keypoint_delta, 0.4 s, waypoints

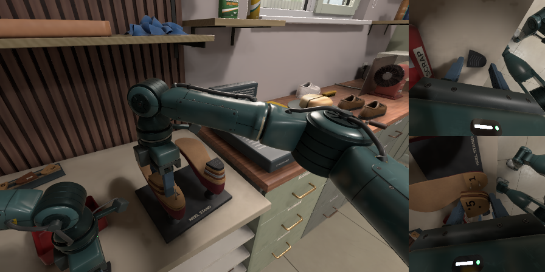R -99 316 323, 0 100 -1, 61 0 -79, 55. L -234 461 205, 0 100 0, 61 0 -79, 58. Base. Head 0 30. Camera 1316, 0 50 87, 100 0 0

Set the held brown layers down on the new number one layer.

R516505508504499495498499505 L500500500
